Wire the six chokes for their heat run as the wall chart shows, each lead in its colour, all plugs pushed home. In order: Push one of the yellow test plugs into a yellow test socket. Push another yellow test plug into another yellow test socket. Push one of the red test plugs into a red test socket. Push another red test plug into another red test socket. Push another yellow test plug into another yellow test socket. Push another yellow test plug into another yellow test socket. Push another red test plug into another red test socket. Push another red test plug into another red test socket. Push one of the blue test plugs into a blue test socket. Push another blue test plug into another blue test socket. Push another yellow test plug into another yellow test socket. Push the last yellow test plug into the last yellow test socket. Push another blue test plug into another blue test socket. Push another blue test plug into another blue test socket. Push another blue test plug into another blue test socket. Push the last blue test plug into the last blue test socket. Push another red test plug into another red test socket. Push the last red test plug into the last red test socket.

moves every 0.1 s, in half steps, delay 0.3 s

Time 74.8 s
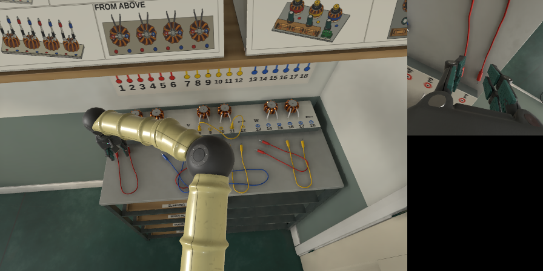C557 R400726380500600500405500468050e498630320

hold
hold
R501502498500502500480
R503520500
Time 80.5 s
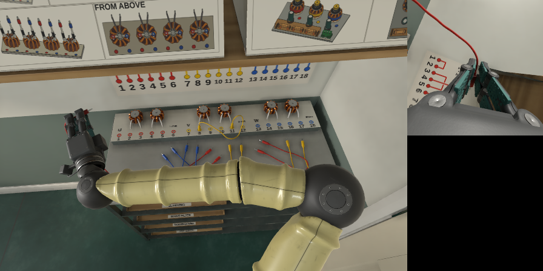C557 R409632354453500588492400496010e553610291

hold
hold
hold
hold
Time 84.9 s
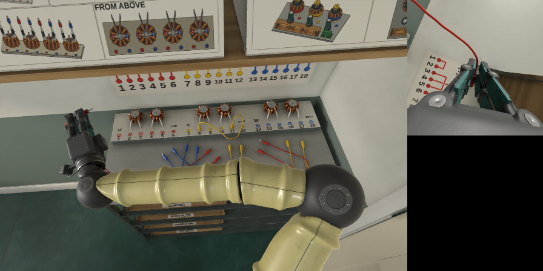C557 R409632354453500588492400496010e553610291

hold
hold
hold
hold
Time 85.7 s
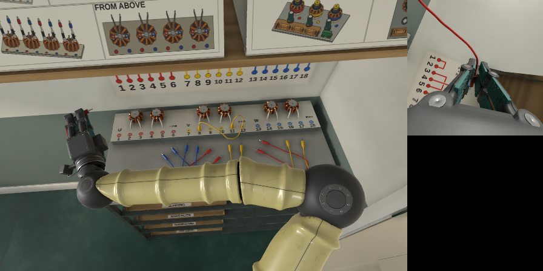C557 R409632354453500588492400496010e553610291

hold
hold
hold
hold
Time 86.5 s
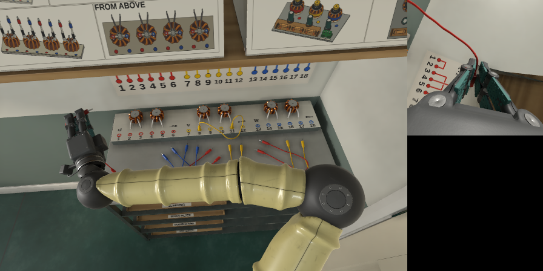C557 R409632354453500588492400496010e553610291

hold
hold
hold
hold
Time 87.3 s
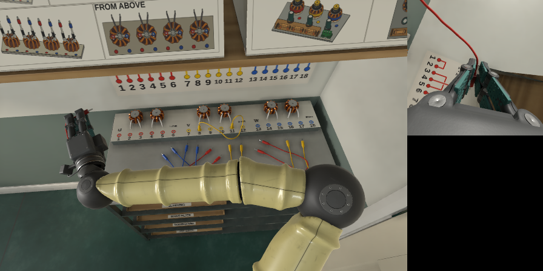C557 R409632354453500588492400496010e553610291

hold
hold
hold
hold
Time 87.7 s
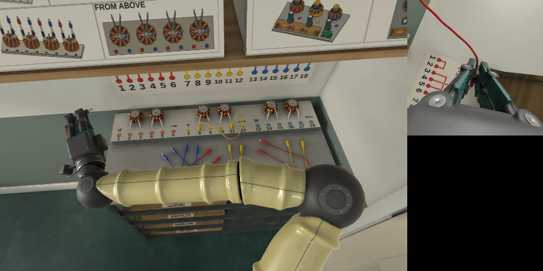C557 R409632354453500588492400496010e553610291

hold
hold
hold
hold
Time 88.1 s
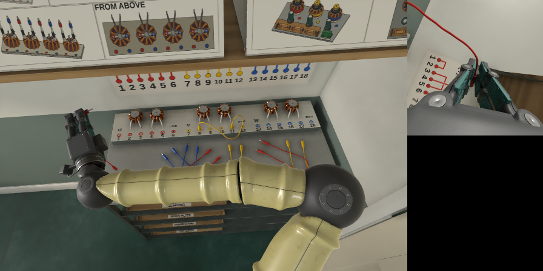C557 R409632354453500588492400496010e553610291

hold
hold
hold
hold
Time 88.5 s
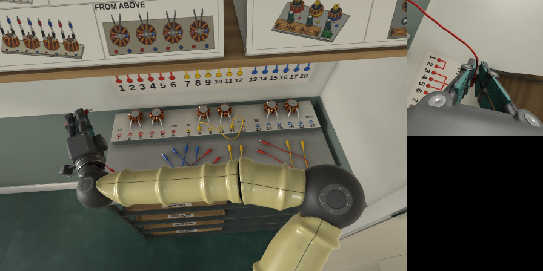C557 R409632354453500588492400496010e553610291

hold
hold
hold
hold
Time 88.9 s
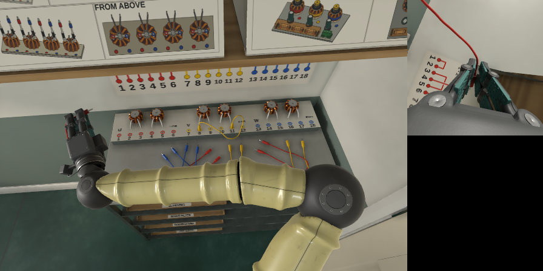C557 R409632354453500588492400496010e553610291

hold
hold
hold
hold
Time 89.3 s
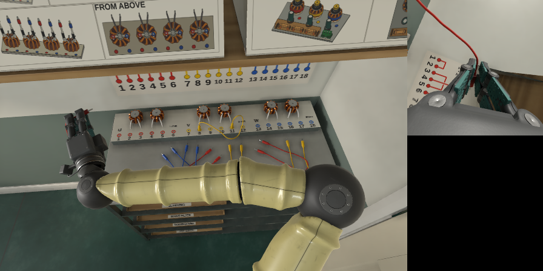C557 R409632354453500588492400496010e553610291

hold
hold
hold
hold
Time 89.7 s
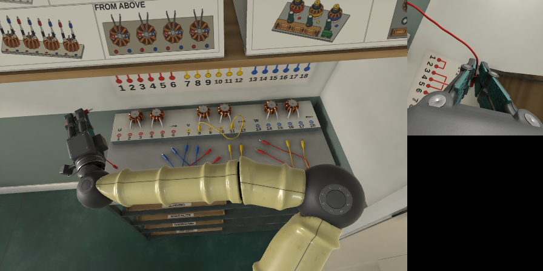C557 R409632354453500588492400496010e553610291

hold
hold
hold
hold
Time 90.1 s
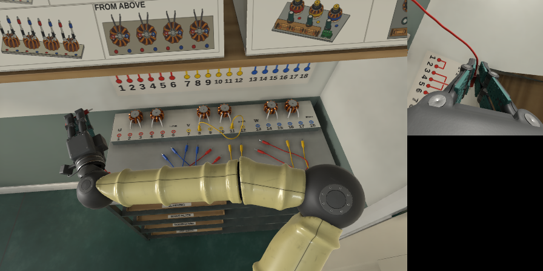C557 R409632354453500588492400496010e553610291

hold
hold
hold
hold
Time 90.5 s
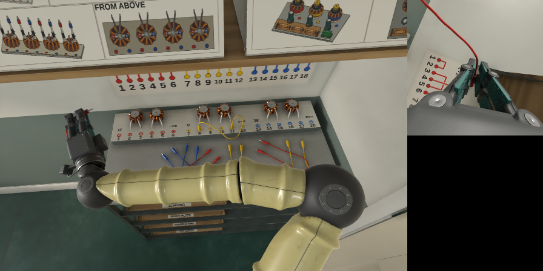C557 R409632354453500588492400496010e553610291

hold
hold
hold
hold
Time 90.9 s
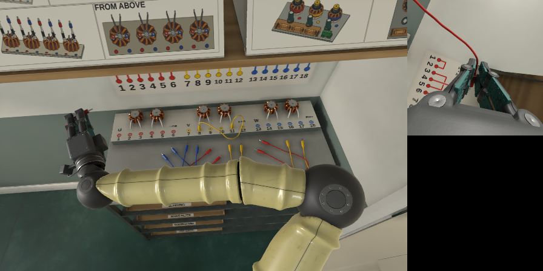C557 R409632354453500588492400496010e553610291

hold
hold
hold
hold
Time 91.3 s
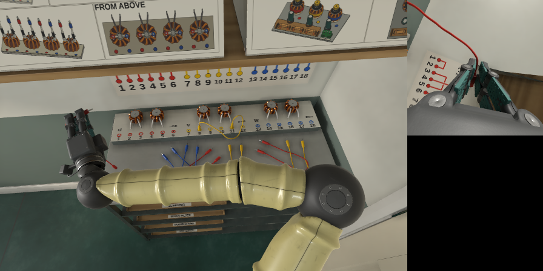C557 R409632354453500588492400496010e553610291

hold
hold
hold
hold
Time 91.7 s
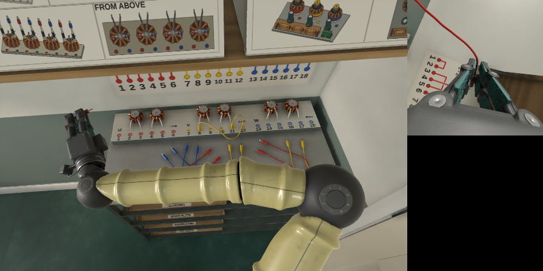C557 R409632354453500588492400496010e553610291

hold
hold
hold
hold
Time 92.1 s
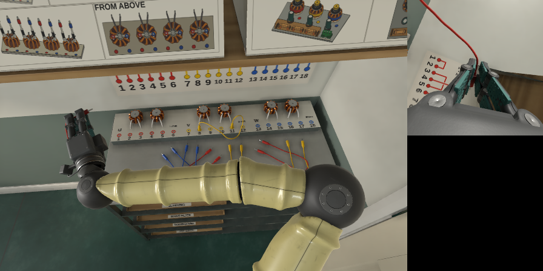C557 R409632354453500588492400496010e553610291

hold
hold
hold
hold
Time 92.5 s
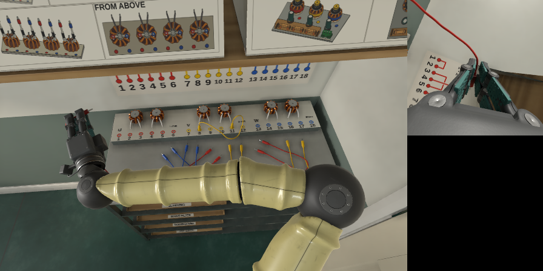C557 R409632354453500588492400496010e553610291

hold
hold
hold
hold
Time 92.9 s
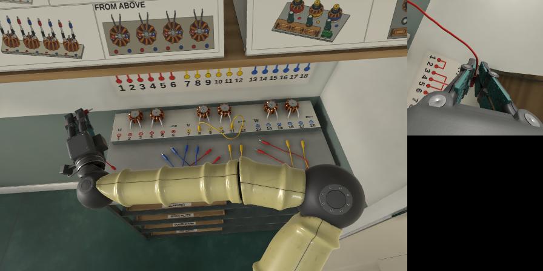C557 R409632354453500588492400496010e553610291

hold
hold
hold
hold
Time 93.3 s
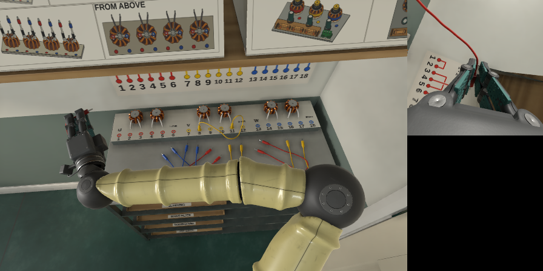C557 R409632354453500588492400496010e553610291

hold
hold
hold
hold
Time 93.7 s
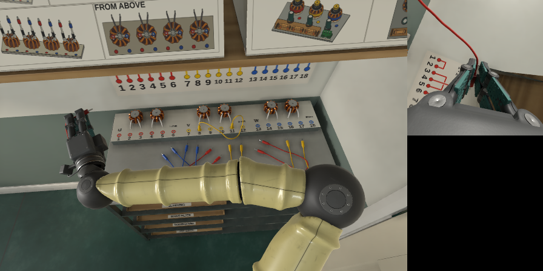C557 R409632354453500588492400496010e553610291

hold
hold
hold
hold
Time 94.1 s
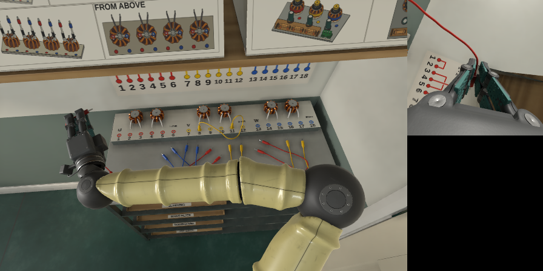C557 R409632354453500588492400496010e553610291

hold
hold
hold
R501518498499500502500
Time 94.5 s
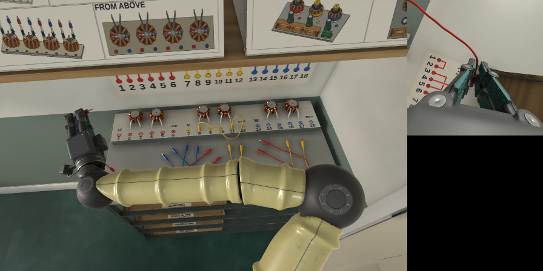C557 R409632354453500588492400496010e553610291

R504538495495502506500
R507558495488506521500
R507570495481512534500
R508570496479518539500
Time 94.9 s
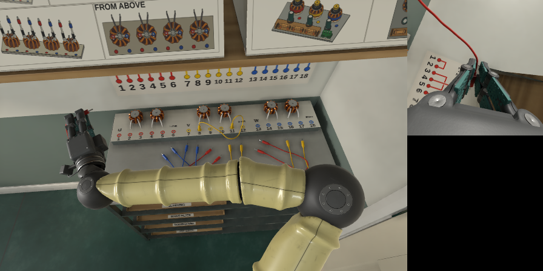C557 R409633353453500588492400496010e553611291

R507564495481526544500e469588559
R507558495482532542500
R507558498483536540500
R508556499485540539500
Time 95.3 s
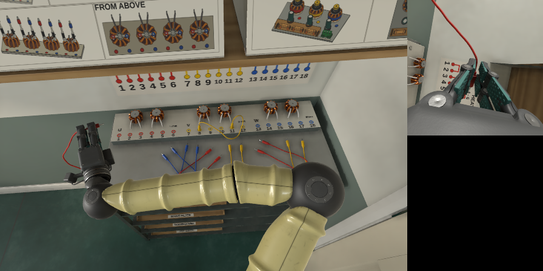C557 R411647352460503592514401509010e551625299

R513558503487542538500
R519556508493542538500
R523552513499542537500
R528548520505540539500
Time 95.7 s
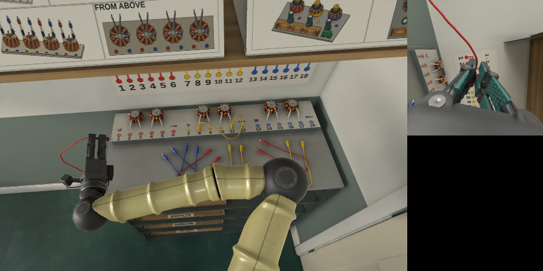C557 R413660352483507598546412514010e541641311

R531544525509536540500
R530534526510528536500
R527524524510522529500e489504504
R524518521510518526500e486416499
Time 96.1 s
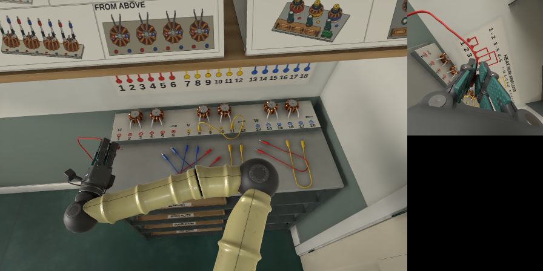C557 R418671355510509599571430499010e530658318

R529518525511516531500e489404494
R537522534513516541500e505460494
R547530544516512548500e525506491
R552536551514504550500e552538485
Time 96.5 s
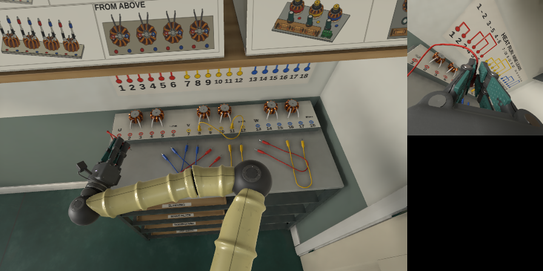C557 R424677360524506597583447483010e527658319

R556538555512490543500e585548470
R564546564506474531500
R571552571504462518500
R574552574501456511500
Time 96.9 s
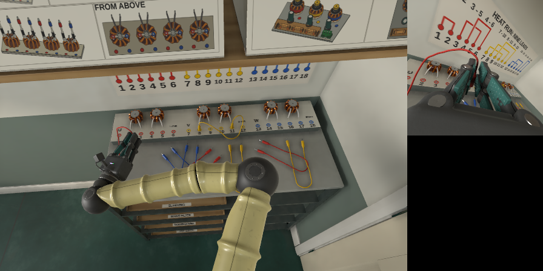C557 R432683368532504595593477470010e532656317

R569556575503460505500
R563566578506470502500
R550574578507480501500
R528576571506490499500
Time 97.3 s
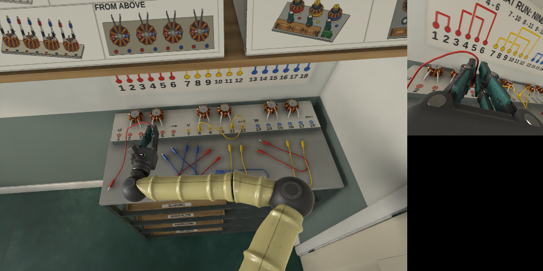C557 R448694385508505600600499492011e557664305

R509564553
R500544533
R496522518
R496510505
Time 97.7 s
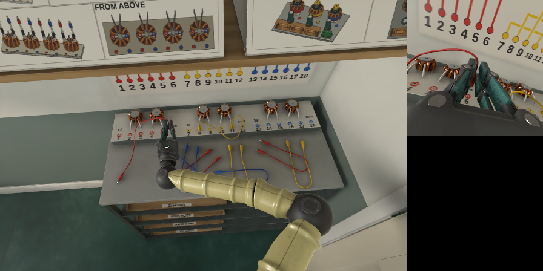C557 R458707399494501600600500506010e566673298

hold
hold
hold
R500498500
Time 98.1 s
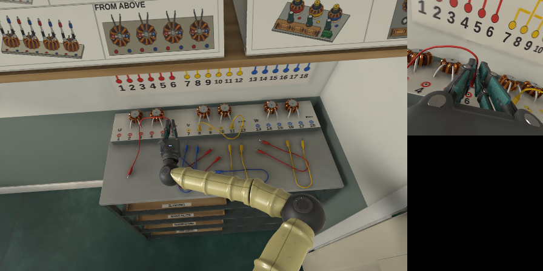C557 R458716406493500600600500507010e564676300

hold
hold
hold
hold
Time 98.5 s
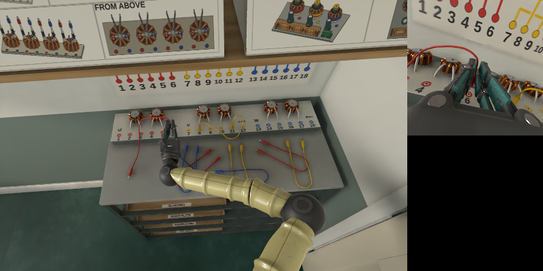C557 R458716406493500600600500507010e564676300

hold
hold
hold
hold
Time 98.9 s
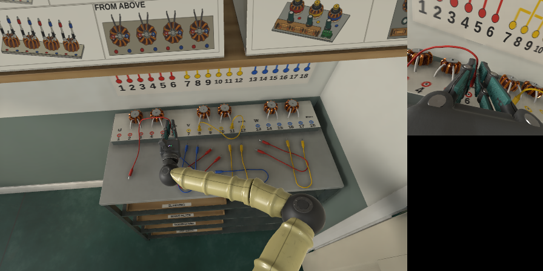C557 R458716406493500600600500507010e564676300

hold
hold
hold
hold
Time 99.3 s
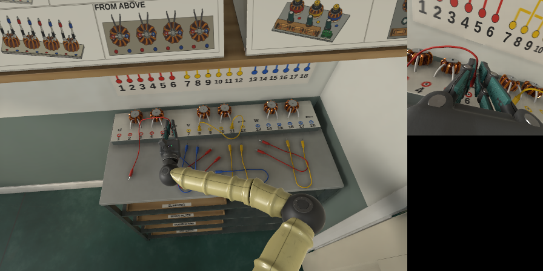C557 R458716406493500600600500507010e564676300

hold
hold
hold
hold
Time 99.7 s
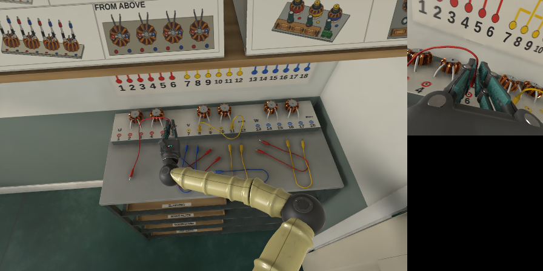C557 R458716406493500600600500507010e564676300

hold
hold
hold
hold
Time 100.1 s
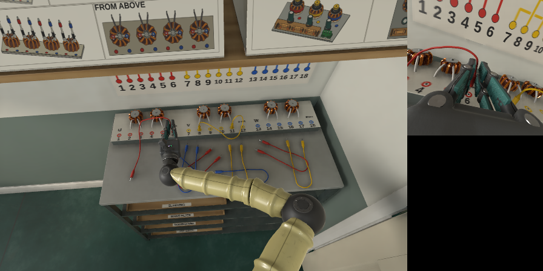C557 R458716406493500600600500507010e564676300

hold
hold
hold
hold
